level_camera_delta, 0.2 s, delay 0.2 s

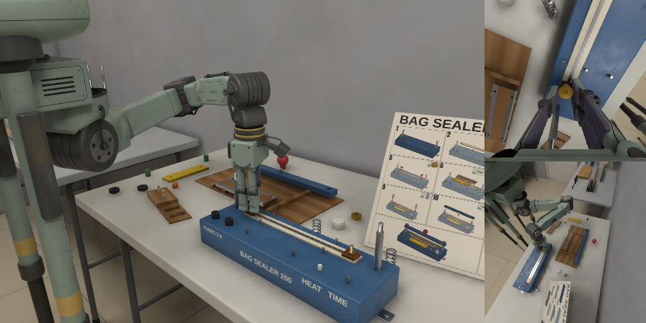R 6 370 779, 0 100 0, -44 0 -90, 22. Base. Camera 462, -1 33 94, 100 4 0

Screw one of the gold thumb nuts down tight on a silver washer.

R500499500500549500491 B500500500
